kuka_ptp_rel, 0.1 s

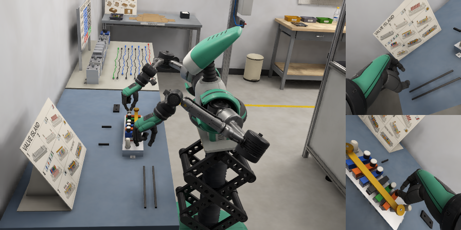R joints 106 57 -85 133 68 -74 60, 439 -86 122, 3 2 -100, 94 34 3, 0, tips 19 39 122, 16 55 124, 7 43 68, -10 40 60, -22 40 54. L joints 103 108 -62 123 96 -81 18, 379 423 219, 0 -1 -100, -100 0 0, 18, tips 15 -24 124, 15 -70 126, 6 -43 74, -10 -40 66, -21 -39 59. Torso joints 216. Base. Camera 421 1564 897, -11 -89 -44, -99 9 7

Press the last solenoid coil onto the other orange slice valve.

R: PTP_REL {A1 1.14, A2 2.00, A3 1.47, A4 0.06, A5 2.80, A6 -1.47, A7 -1.65}
R: GRIP(18.2)
R: SET_middle({middle_x 0.1, middle_y 0.0, middle_z 1.2})
L: PTP_REL {A1 -0.02, A2 -0.02, A3 -0.04, A4 -0.07, A5 -0.01, A6 0.03, A7 -0.05}
L: GRIP(18.1)
